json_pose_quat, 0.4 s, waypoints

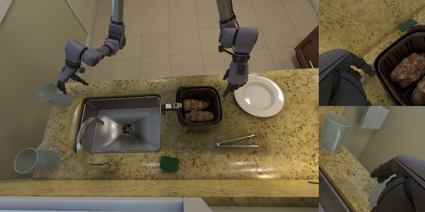R 573 -421 1120, 17 -3 -99, 55 -83 12, 96, tips 15 -12 123, 26 105 124, 5 106 125, -16 106 122, -40 102 103. L 486 344 1125, 1 -5 -100, -100 -8 -1, 55, tips 15 2 125, 25 -93 126, 5 -43 74, -11 -40 65, -27 -38 59. Base. Camera 876 148 1786, -35 -15 -92, -16 98 -9
{"right": {"position": [0.573, -0.421, 1.120], "rotation": [0.040, 0.953, 0.290, 0.075], "gripper": 0.096, "thumb": [0.015, -0.012, 0.123], "index": [0.026, 0.105, 0.124], "middle": [0.005, 0.106, 0.125], "ring": [-0.016, 0.106, 0.122], "little": [-0.040, 0.102, 0.103]}, "left": {"position": [0.486, 0.344, 1.125], "rotation": [0.014, 0.734, -0.679, 0.022], "gripper": 0.055, "thumb": [0.015, 0.002, 0.125], "index": [0.025, -0.093, 0.126], "middle": [0.005, -0.043, 0.074], "ring": [-0.011, -0.040, 0.065], "little": [-0.027, -0.038, 0.059]}, "base": [0.000, 0.000, 0.000]}

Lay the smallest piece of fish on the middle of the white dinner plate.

{"right": {"rotation": [0.039, 0.953, 0.290, 0.075]}, "left": {"position": [0.582, 0.304, 1.110], "rotation": [0.035, 0.772, -0.634, 0.045], "gripper": 0.056, "thumb": [0.015, 0.003, 0.125], "index": [0.025, -0.095, 0.126], "middle": [0.005, -0.044, 0.075], "ring": [-0.011, -0.040, 0.066]}}
